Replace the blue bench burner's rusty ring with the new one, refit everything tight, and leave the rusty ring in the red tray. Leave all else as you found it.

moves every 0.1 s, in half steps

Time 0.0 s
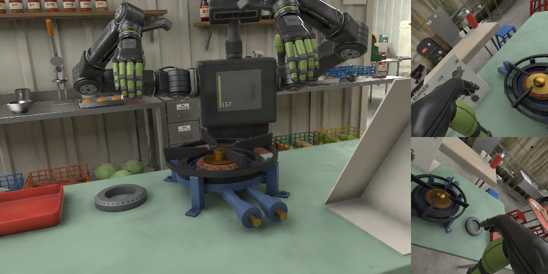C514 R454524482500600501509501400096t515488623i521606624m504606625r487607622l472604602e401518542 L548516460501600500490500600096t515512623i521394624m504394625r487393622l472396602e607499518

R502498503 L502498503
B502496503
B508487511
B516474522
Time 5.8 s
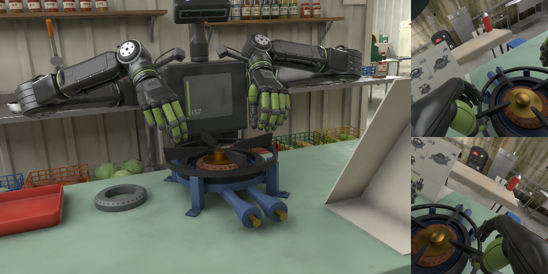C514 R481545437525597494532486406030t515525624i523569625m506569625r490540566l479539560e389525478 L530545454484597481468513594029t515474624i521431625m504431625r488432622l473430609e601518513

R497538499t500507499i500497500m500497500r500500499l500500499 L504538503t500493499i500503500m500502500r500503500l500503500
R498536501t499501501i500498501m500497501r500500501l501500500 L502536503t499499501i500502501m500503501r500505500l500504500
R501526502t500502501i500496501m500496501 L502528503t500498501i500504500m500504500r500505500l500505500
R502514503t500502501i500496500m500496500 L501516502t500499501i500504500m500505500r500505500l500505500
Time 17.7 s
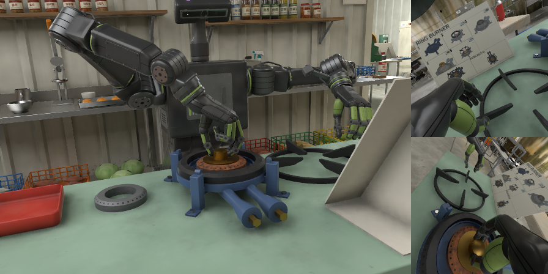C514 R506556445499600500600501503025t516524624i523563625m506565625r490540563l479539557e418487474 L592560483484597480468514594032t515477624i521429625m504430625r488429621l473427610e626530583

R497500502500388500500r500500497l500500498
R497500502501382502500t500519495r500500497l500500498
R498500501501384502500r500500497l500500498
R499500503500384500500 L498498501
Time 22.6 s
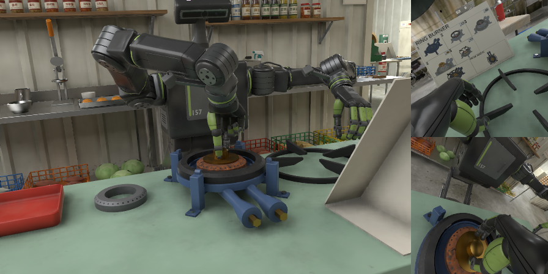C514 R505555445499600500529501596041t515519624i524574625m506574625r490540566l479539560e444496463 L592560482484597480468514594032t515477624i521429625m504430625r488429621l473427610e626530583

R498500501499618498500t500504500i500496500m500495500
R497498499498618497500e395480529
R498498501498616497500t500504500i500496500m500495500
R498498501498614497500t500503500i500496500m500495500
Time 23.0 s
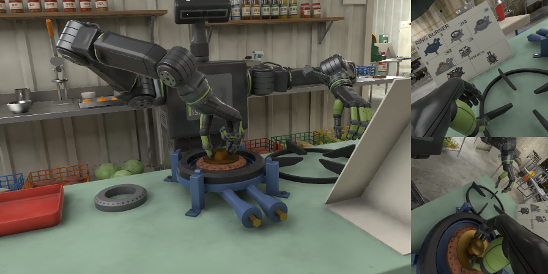C514 R505555445498600501592501538033t515522624i524571625m506570625r490540566l479539560e423491469 L592560482484597480468514594032t515477624i521429625m504430625r488429621l473427610e626530583

R499498503496606497500t500503500i500496500m500496500
R499498503496568497500t500503500i500496500m499500500
Rt500499500i500496500m500501500
Ri500496500
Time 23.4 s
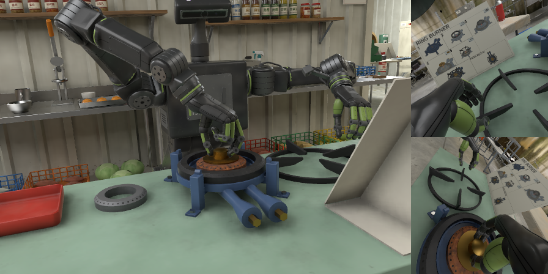C514 R505555445500600501599501487030t514523624i524566625m506568625r490540566l479539560e421479479 L592560483484597480468514594032t515477624i521429625m504430625r488429621l473427610e626530583

Rt501502500i500501500m500499500
Rt501510498i499498499m500496498r500500499l500501499
R497498502499492498500t502517496i499494498m500493497r500500497l501500497
R499498503500452500500t502518495i499492498m500492497l501500497
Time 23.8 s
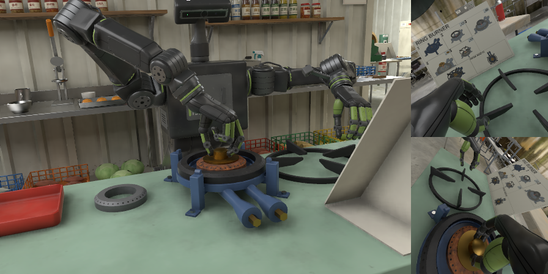C514 R505556445500600500599500490027t514525624i524566625m506567625r490540565l479539559e421480478 L592560482484597480468514594032t515477624i521429625m504430625r488429621l473427610e626530583

R499500503501408502500t502517496i499492498r500500497l501500497
R499500503500388500500t502519495i499491498m500492498r500500497l501500497
R497500504500382500500r500500497e565558448
R498500505501382502500t500519495r500500497l500500498
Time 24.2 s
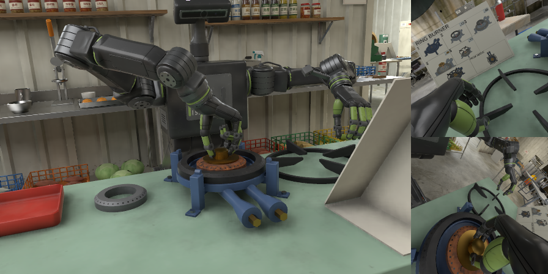C514 R505555445500600499579501561026t516525624i524566625m506566625r490540561l480539555e426495466 L591560482484597480468514594032t515477624i521429625m504430625r488429621l473427610e626530583

R498500505501382502500i498491497r500500497l500500498
R498500505501382502500
R497502506501382502500r500501498l500501498e606516493
R497502506501382502500
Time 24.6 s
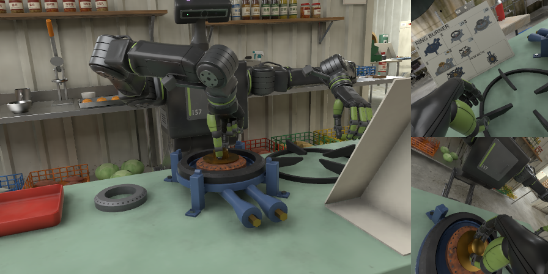C514 R505555445500600500504500600026t515524624i524565625m506565625r491540558l479539553e447501461 L592561482484597480468514594032t515477624i521429625m504430625r488429621l473427610e626530583

R498502505499380503500
R497500504498380501500i499493498m500494498r499501499l500501499e572478522
R497500504500382500500e557454532
R497500504499382503500
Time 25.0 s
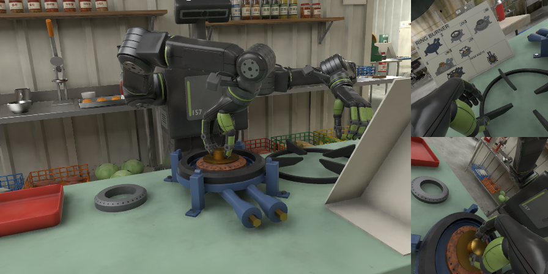C514 R505555445501600500426501567026t516524624i524565625m506564624r490541557l478541551e462497465 L592560482484597480468514594032t515477624i521429625m504430625r488429621l473427610e626530583

R497500504499380503500t498521494m500495498r500502499l500501499
R498500501500380500500
R499500503500382500500e473466513
R499498503498382501500
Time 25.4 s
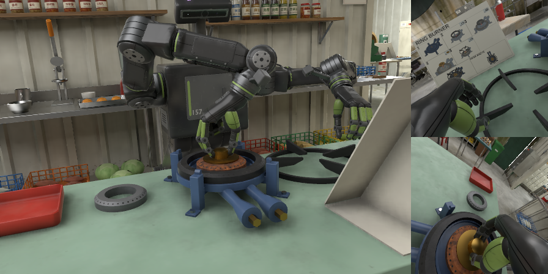C514 R505555444500600500401500486026t516525624i524566625m507566624r490543556l478542550e460491468 L592560482484597480468514594032t515477624i521429625m504430625r488429621l473427610e626530583

R499498503498380501500t498519495i499491498
R499498503500382500500
R499498503500382500500e413488501
R500496504499382498500
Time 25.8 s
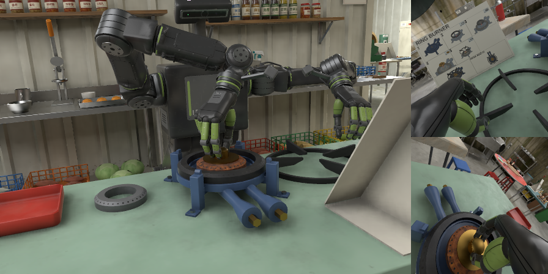C514 R505555444499600500447500415026t515526624i524566625m507567625r490543556l478542550e445487468 L592560482484597480468514594032t515477624i521429625m504430625r488429621l473427610e626530583

R500492504499382498500
R500492504499380498500t499517495i498490497m499491497e386526505
R500490504499390498500
R500490504499430498500
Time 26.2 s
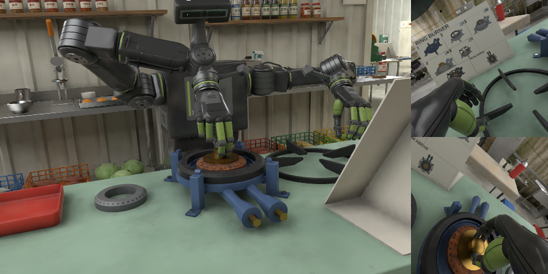C514 R505555444499600500529501404026t513526624i524566625m506567625r490543556l478542550e423492469 L592560482484597480468514594032t515477624i521429625m504430625r488429621l473427610e626530583

hold
R499490503499494498500
hold
hold
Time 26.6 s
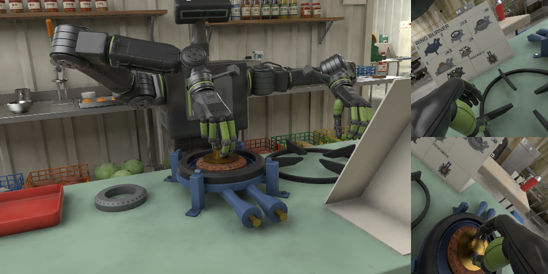C514 R505555444499600500540500408026t513526624i524566625m506567625r490543556l478542550e419494469 L592560482484597480468514594032t515477624i521429625m504430625r488429621l473427610e626530583

R499490503t501513497i499492498m500493498
R499488503t500504499i500497499m500498499
Rt500499500i500501500m500501500
R499490503500508500500t500497500i500503500m500503500
R497496504502548499500t501496500i500505500m500505500
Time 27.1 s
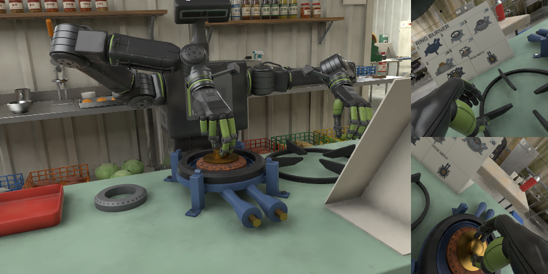C514 R505554444500600500538500407031t512524624i524568625m506569626r490543556l478542550e420493469 L591560482484597480468514594032t515477624i521429625m504430625r488429621l473427610e626530583

R497502502503592501500t502495500i500506500m500506500r500498504l500499503e586462498
R497504499501612502500m500505499r500499504
R497502499501618502500t501498500m501502500r500498507l501498506
R496502500501618502500t501500500m501500500l500499503e607488502
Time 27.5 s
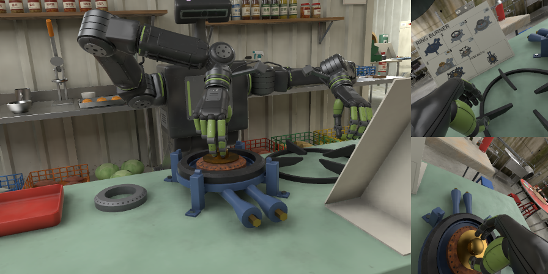C514 R505554444501600500464501407041t514519624i524574625m506575625r490541560l478540554e440487468 L592560483484597480468514594032t515477624i521429625m504430625r488429621l473427610e626530583

R494502501501618502500m500499500r500500503l501498503
R494502501499618503500m500499500r500500502l501499503
R495502503501618502500r500500502
R495502503501616502500e558526497
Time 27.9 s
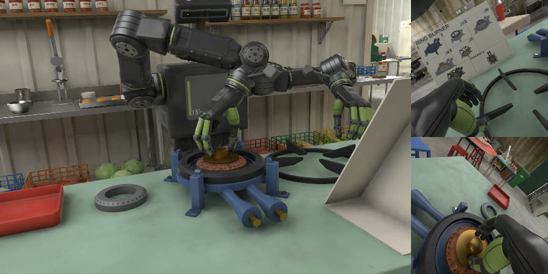C514 R505554445500600500405500469040t515520624i524574625m506574625r490541565l479539558e458489468 L592560482484597480468514594032t515477624i521429625m504430625r488429621l473427610e626530583

R497500502500616500500r500500501l500500501
R497498502500616500500
R497500502500616500500e513524490
R497500502500616500500
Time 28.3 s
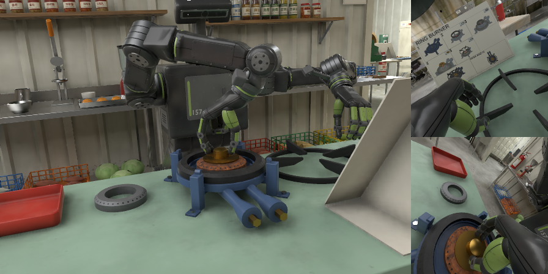C514 R505554445500600500415500553040t515520624i524574625m506574625r490541566l479539559e464495467 L592560482484597480468514594032t515477624i521429625m504430625r488429621l473427610e626530583

R499498503500616500500
R499500503500616500500
R498500501499616498500
R497498502499616498500
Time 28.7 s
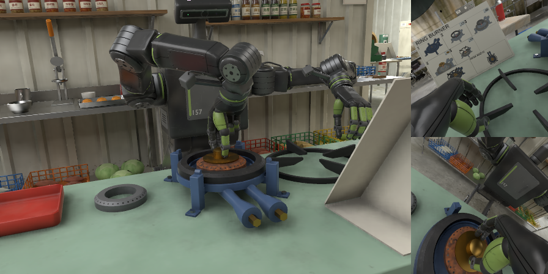C514 R505554445499600499486500599040t515520624i524574625m506574625r490541566l479539559e454497464 L592560482484597480468514594032t515477624i521429625m504430625r488429621l473427610e626530583

R497496502501616497500e395494497
R498498501501616497500
R500500500499616498500t500505500i500495500m500495500e391484518
R498500501497616499500e394484528
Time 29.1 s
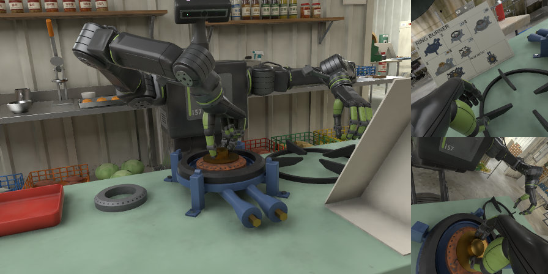C514 R505555445498600501567501574038t515520624i524573625m506573625r490541566l479539559e433494465 L592560482484597480468514594032t515477624i521429625m504430625r488429621l473427610e626530583

R498498501496616497500i500495500m500495500
R498498501498616497500t500499500i500495500m500495500
R499498503497606495500i500495500m500495500
R499498503496566497500i500495500m500495500
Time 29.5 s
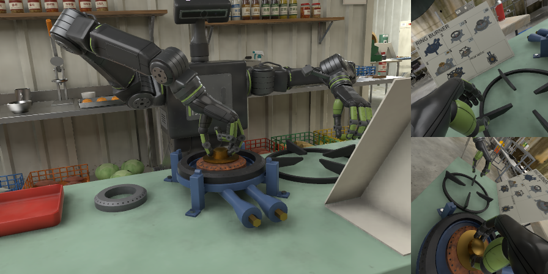C514 R505555445499600501600501498030t515522624i524567625m506567626r490541566l479539559e420483476 L591560482484597480468514594032t515477624i521429625m504430625r488429621l473427610e626530583

Rt500501500i500499500m500499500
Rt501509499i499497499m500496498
R496500500499500498500t502517497i499494498m499493497r500500497l500501498
Rt502521495i498491497m499490496l501500497
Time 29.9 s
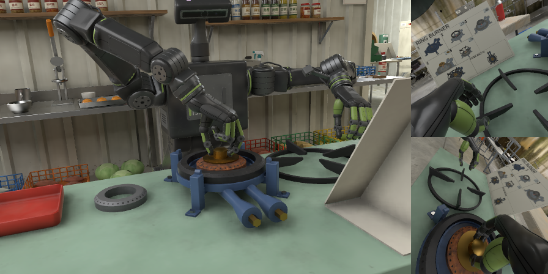C514 R506555445500600500599500487027t515524624i524565625m507567625r490541565l479539559e421479479 L592560482484597480468514594032t515477624i521429625m504430625r488429621l473427610e626530583

R497498502500492500500t501519495r500500497l501501497
R498498501498450501500t501519495i498489497m500488496r500500497l501501497
R498498501498408501500
R498498501500388500500r500500497l500500498
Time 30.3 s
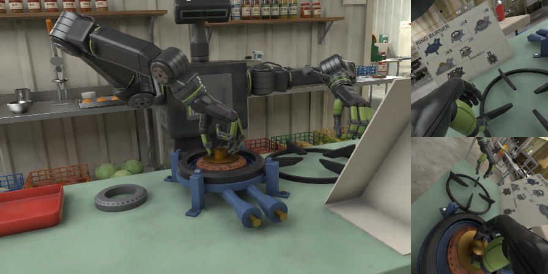C514 R505555445499600499597501522025t517525624i523563625m506565625r490541561l479540555e420489472 L592560483484597480468514594032t515477624i521429625m504430625r488429621l473427610e626530583

R498500501503384501500t499520494r500500497l500500498
R499500503501384502500
R499500503500382500500t498519494i499491497r500501497l500501498
R497500504501382502500e609520482
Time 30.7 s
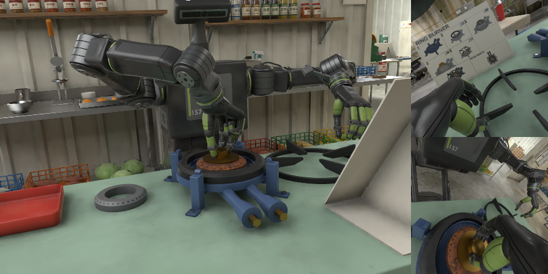C514 R505555445500600499546500589025t517525624i524563625m506565625r490541558l479540553e436501462 L592560482484597480468514594032t515477624i521429625m504430625r488429621l473427610e626530583

R497500504501382502500
R500500504499382503500t497520495i499492498r499501499l500501499e600506503
R500500504498382501500
R500500504498380501500e574470525
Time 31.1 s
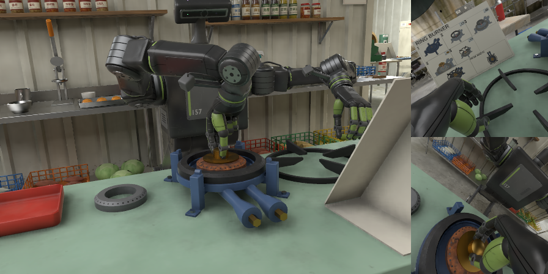C514 R504555445501600500462500592025t516524624i524562625m507564625r490542556l478541551e456502462 L592560482484597480468514594032t515477624i521429625m504430625r488429621l473427610e626530583

R500500504498380501500e561452535
R500500504499382503500
R500500504501380502500e511468519
R500500504500380500500t496521494m499491497r500501500
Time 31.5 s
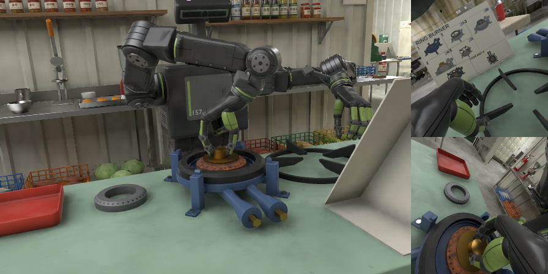C514 R504555444500600500405500530024t517524625i524563625m507564625r490542556l478542551e463494467 L592560482484597480468514594032t515477624i521429625m504430625r488429621l473427610e626530583

R500500504500380500500
R500500504500380500500
R501498506500380500500
R501498506500382500500t495520494e430478505
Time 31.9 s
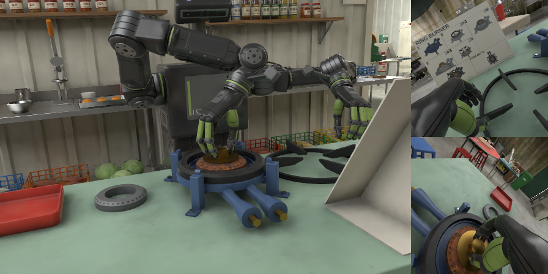C514 R505555444500600500416500445024t517525624i524563625m506565626r490543556l478542551e454488468 L592560482484597480468514594032t515477624i521429625m504430625r488429621l473427610e626530583

R501498506500382500500
R499496507499382498500
R499492507499380498500e390512500
R498492508499380498500e386524505
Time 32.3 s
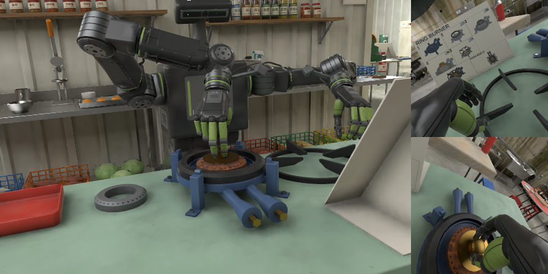C514 R505555444499600500488500401025t515526624i524564625m506566626r490543556l478542551e434488468 L592560482484597480468514594032t515477624i521429625m504430625r488429621l473427610e626530583

R497490506499390498500
R498490505499430498500
R497490504499474498500t497518494m500488495
R497490504499494498500
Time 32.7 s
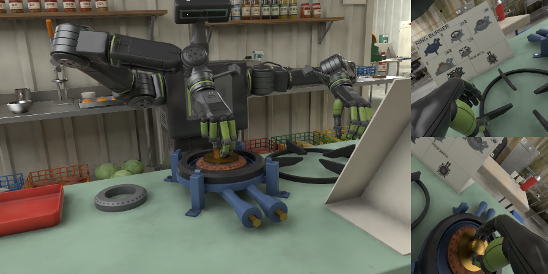C514 R505555444499600500539500408025t514526624i524564625m506566626r490543556l478542551e420494469 L592560482484597480468514594032t515477624i521429625m504430625r488429621l473427610e626530583

hold
Rt498514497i499493498m500491497
Rt499505499i499498499m500497499
R497488504t500499500i500501500m500501500
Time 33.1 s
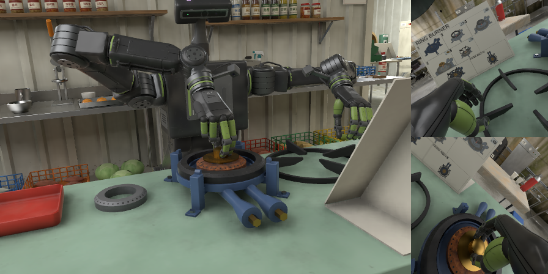C514 R505555444500600500540500408026t514525624i525565626m506567626r490543556l478542551e419494469 L592560482484597480468514594032t515477624i521429625m504430625r488429621l473427610e626530583

Rt500497500i500503500m500503500
R497492504500508500500t501495500i500504500m500504500
R497498502502548499500t501493500i499509500m500507499r500499502l500498504
R498500501502592499500t501496500i499509499m500506498r500498506l500499503e587460499
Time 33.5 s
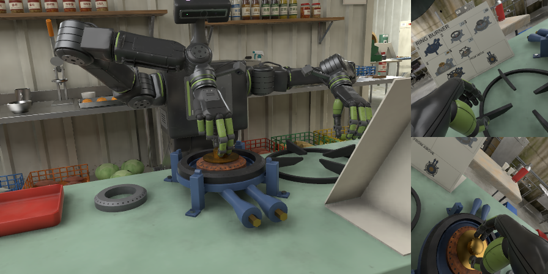C514 R505554444501600501516501401040t514519624i524572626m506574626r490542558l478540553e423492469 L591560482484597480468514594032t515477624i521429625m504430625r488429621l473427610e626530583

R500500500501612502500t501499500m500503499r500499504l501498506
R498500501501616502500i500501500m500499500l501499504
R496500500501618502500i500498500r500500502l501499504
R496502500499618503500e599498504
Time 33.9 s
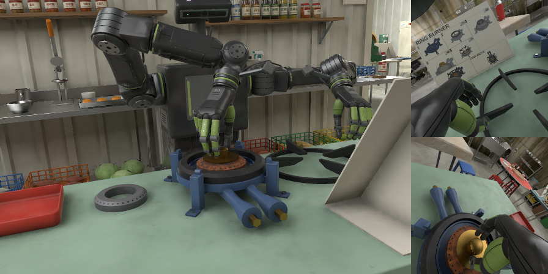C514 R505554444500600501435501424041t515519624i524575625m506574625r490541562l479539558e445486469 L592560483484597480468514594032t515477624i521429625m504430625r488429621l473427610e626530583

R495502503499618503500r500500502l500500502
R497500502500616500500r500500502
R497500502500616500500r500500502
R497500502500616500500e543528494
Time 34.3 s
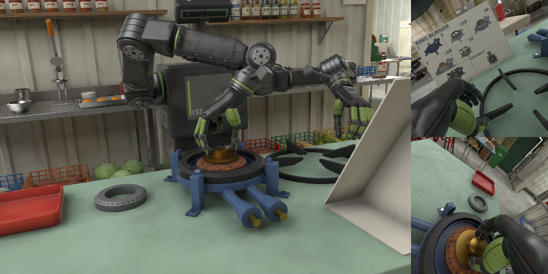C514 R505554445500600500400500502040t515519624i524574625m506574625r490541565l478539559e460490468 L592560482484597480468514594032t515477624i521429625m504430625r488429621l473427610e626530583

R497500502500616500500r500499501
R497498504500616500500r500499501e514522492
R497498504500614500500
R499498503500614500500r500500501
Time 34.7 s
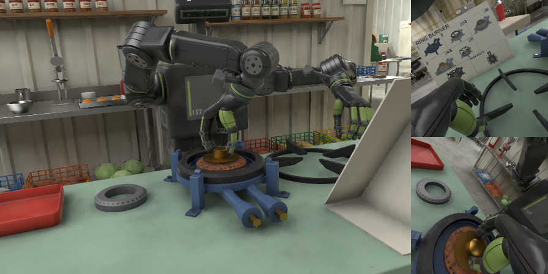C514 R505554445500600500437500577040t515519624i524574625m506574625r490540566l479539559e463495466 L592560482484597480468514594032t515477624i521429625m504430625r488429621l473427610e626530583

R498500501500616500500
R497500499499616498500e427508484
R498498501499618498500
R497496502501618497500
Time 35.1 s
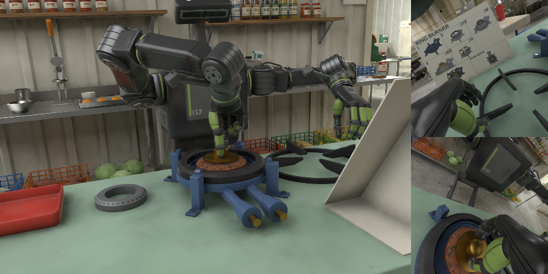C514 R505554445499600500519501598040t515519624i524574625m506574625r490540566l479539559e449497463 L592560482484597480468514594032t515477624i521429625m504430625r488429621l473427610e626530583

R498498501499616498500e390486509
R498500501499616498500t500505500i500496500m500495500e386492514
R498498501498614497500
R498498501498614497500t500505500i500496500m500495500
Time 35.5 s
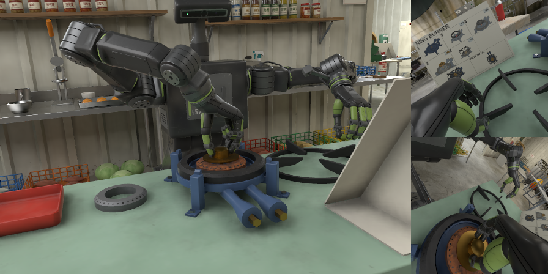C514 R505555445498600501588501548033t515523624i524571625m506570625r490540566l479539559e427493467 L592560482484597480468514594032t515477624i521429625m504430625r488429621l473427610e626530583

R498500501496616497500t500499500i500496501m500495500
R499500503496608497500m500495500
R499496503498566497500i500495500m500499500
Ri500493500
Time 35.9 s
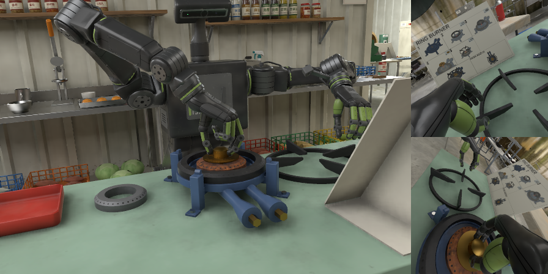C514 R506555445500600501599500487031t515521624i524566626m506567626r490540566l479539559e421479478 L592560483484597480468514594032t515477624i521429625m504430625r488429621l473427610e626530583

R497500502497502499500i500493500
Rt500502500i500498500m500499500
Rt501508499i499497498m500496499r500500499l500500499
R497498502500492500500t501513497i498494497m500493497r500500497l501500497
